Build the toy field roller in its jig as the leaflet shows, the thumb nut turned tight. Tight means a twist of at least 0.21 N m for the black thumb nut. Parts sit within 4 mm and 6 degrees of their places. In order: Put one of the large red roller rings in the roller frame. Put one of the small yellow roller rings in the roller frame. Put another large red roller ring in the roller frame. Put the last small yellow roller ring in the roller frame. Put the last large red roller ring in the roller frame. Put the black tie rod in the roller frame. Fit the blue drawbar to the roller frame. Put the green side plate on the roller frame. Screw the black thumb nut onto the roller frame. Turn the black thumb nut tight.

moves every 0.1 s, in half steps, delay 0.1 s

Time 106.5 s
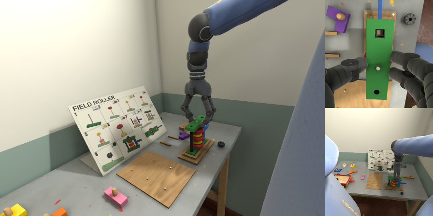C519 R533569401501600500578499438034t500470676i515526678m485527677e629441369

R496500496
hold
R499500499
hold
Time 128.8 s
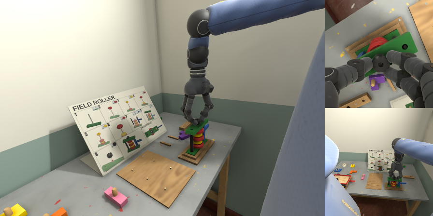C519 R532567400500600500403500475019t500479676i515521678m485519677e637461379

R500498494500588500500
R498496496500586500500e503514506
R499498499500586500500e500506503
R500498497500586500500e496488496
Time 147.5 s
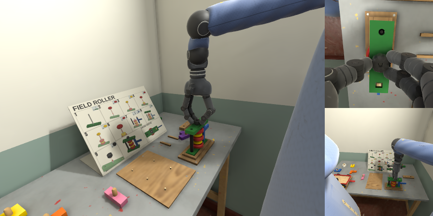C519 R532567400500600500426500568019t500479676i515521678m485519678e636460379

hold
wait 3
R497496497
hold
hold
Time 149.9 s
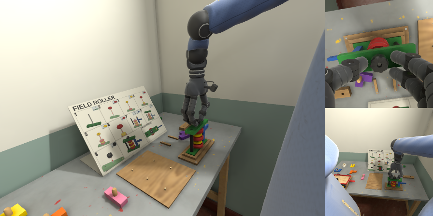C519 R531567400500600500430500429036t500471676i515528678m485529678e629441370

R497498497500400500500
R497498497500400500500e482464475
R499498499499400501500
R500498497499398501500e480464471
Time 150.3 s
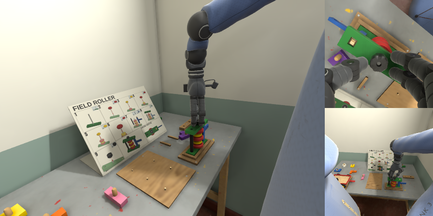C519 R531567400501600500498500400036t500471676i515528678m485529678e625433364

R498498496500396503500
R497496494500396503500
R500496497500394500500e472464469
R501498499500394500500
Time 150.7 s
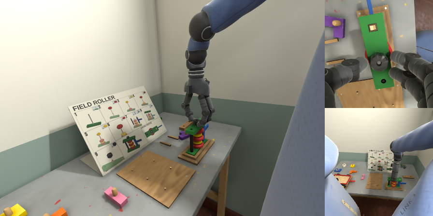C519 R531567400500600499569500428036t500471676i515528678m485529678e620426358

R498498496499398501500e469468469
R500498494500408503500e481480480
R503498497501414501500e497494494
R503498497500416500500e506504505
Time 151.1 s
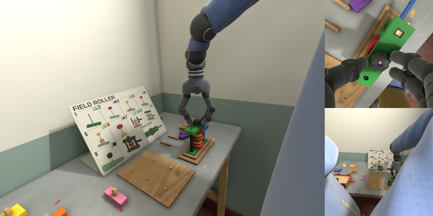C519 R531567399500600500600500495036t500471676i515528678m485529678e613418351

R501498499499416501500e503502503
R500498497499416501500e504504504
R500498497500416500500e501502501
R501498499500416500500e504504504
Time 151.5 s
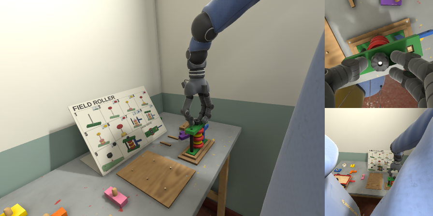C519 R531567399500600499583500556036t500471676i515528678m485529678e613418351

R501498499500416500500e500500500
R501498499500416500500e504504504
R500498497500430500500
R499498499500462500500
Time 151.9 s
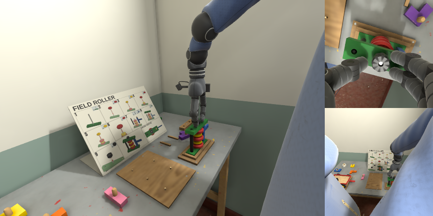C519 R532567399500600500534500594036t500471676i515528678m485529678e613418351

R499496499
hold
hold
hold
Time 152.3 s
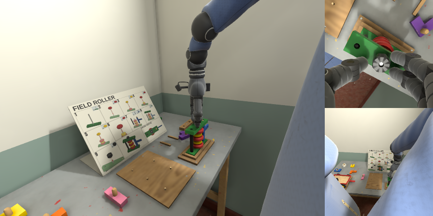C519 R531567399500600500517500598036t500471676i515528678m485529678e612417350

hold
R500500497
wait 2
R500498500
hold
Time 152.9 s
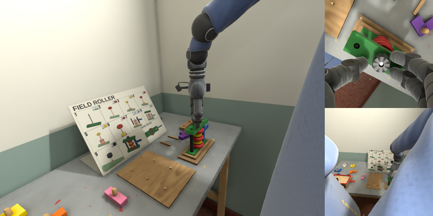C519 R532567399500600500518500598036t500471676i515528678m485529678e613418350

Rt500502500i500497500m500497500
Rt500505500i500495500m500495500
Ri500495500m500495500
Rt500505500i500495500m500495500
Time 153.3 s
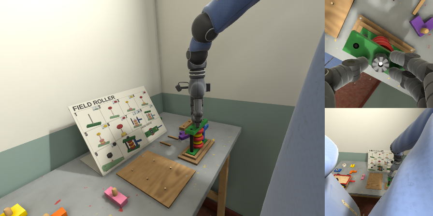C519 R532567399500600500518500598032t500472676i515526678m485527678e613418350

Rt500505500i500495500m500495500
Rt500505500i500499500m500495500
Rt500499500m500495500
R500498497t500499500m500495500
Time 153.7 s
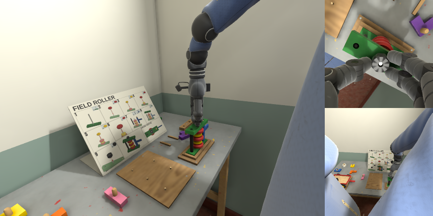C519 R532567399500600500518500598022t500477677i515523679m485521678e613418350

Rt500506498i500493498m500496498
Rt500515495i500488496m500491496
R500498497500502500500t500516494i500487496m500489495
R497498497500534500500
R497498497500576500500
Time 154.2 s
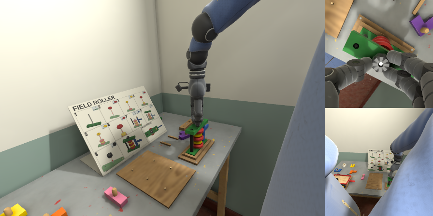C519 R532567399500600500521500598019t500479676i515522678m485519678e613418350

R499498499500598500500t500515494i500487496m500488496
R499496499500602500500t500517493i500485495m500487495
R497496497501602499500t500519492i500484494m500485494
R496498499501602499500t500520492
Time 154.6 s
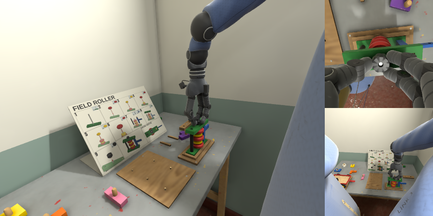C519 R531567399500600499580501559019t500479676i515521678m485519678e620424357

R496498499501602499500
R499498499500602500500
R497496500500602500500e520538529
R499496501500602500500
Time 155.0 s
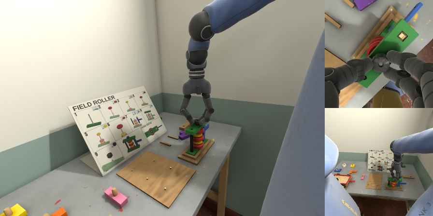C519 R531568400500600500599500487018t500479676i515521678m485519678e626433364

R499498499501602499500
R499498499500602497500
R499498499499602499500e511538521
R500498500500602500500
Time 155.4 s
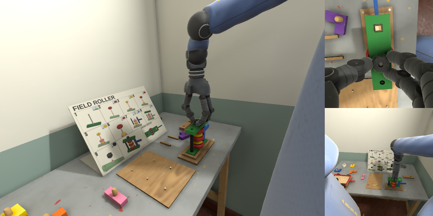C519 R531567400500600500562500422018t500480676i515521678m485519678e630442370

R501496499501600499500
R501498499500598497500
R499498499500598500500
R500498500500598500500e509534517
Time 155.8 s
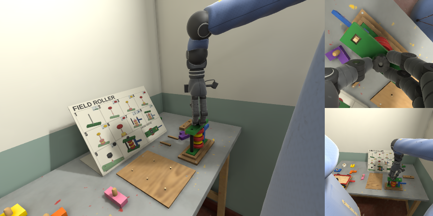C519 R531568400500600500492500400018t500479676i515521678m485518678e633450374

R501498499499598499500
R500496497499598499500
R500496497501596499500
R500498497501596499500e505530513
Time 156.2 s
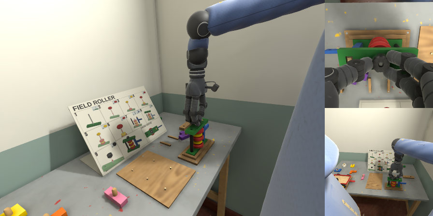C519 R532568400500600499426500432018t500480676i515521678m485519678e635457378

R498498496500594500500
R500498497500590500500e505524510
R500498497500588500500e500492497
R500498494500592500500e498490496
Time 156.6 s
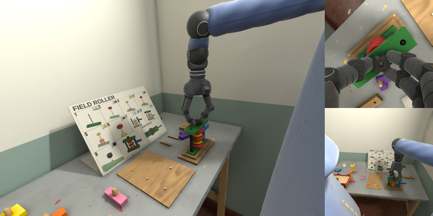C519 R532568400500600500400500495017t500480676i515521678m485518677e636463380

R500496494500592500500
R499496499500562500500
hold
hold
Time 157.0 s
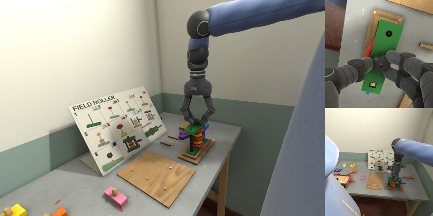C519 R532568400500600500411500545017t500480676i515520678m485519678e637463380

hold
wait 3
R498496496
hold
hold
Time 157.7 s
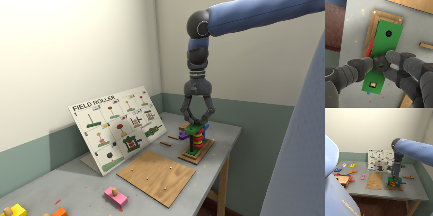C519 R532568400500600500411500545017t500480676i515520678m485519678e637463380

R499496499
Rt500515494i500488496m500488496
Rt500506498i500495499m500495499e498488496
R499494499t500499500i500501500m500501500e498480493
Rt500498500i500502500m500502500e500486494
R499492499t500497500i500503500m500503500
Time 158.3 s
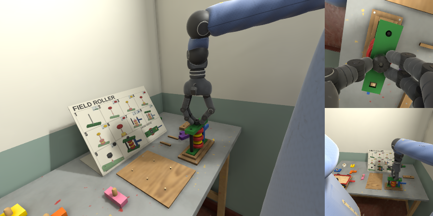C519 R532567400500600500411500545019t500479676i515521678m485520678e636461379

R500474497t500497499i500504499m500504499e496460483
R500450497t500489500i500511500m500512500e493418464
R500430494t500486500i500512500m500513500e491396448
R501422490504500501500t500489500e499406448
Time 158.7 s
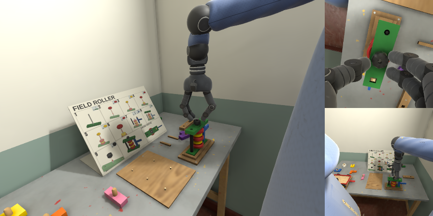C519 R532562400500600500411500546030t500473676i515526678m485525678e635451375

R505420480527500506500t500495500e533420449
R507424471550500513500e556428448
R510432468556500516500
R506446470547500513500
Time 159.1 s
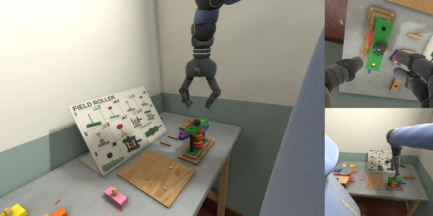C519 R533546397496598520411488545050t500463676i515535678m485535678e639431363

R501470482526500507500
hold
hold
hold
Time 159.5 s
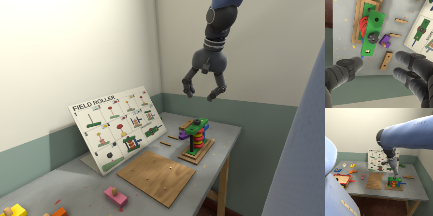C519 R533538393490591541413472540050t500463676i515535678m485536678e644424357

hold
R498498496501500499500
hold
hold
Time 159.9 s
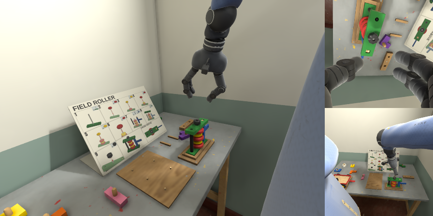C519 R534538393490591541413473540050t500463676i515535678m485536678e643424357

hold
R499498499
hold
hold
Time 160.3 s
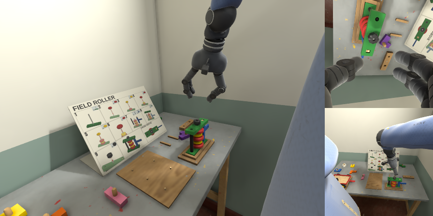C519 R534538393490591541413473540050t500463676i515535678m485536678e643424357

hold
hold
hold
hold
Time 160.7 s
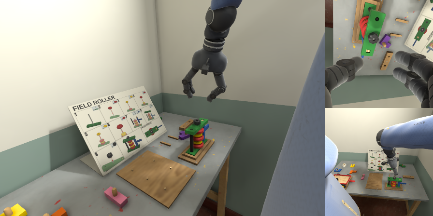C519 R534538393490591541413473540050t500463676i515535678m485536678e643424357

done
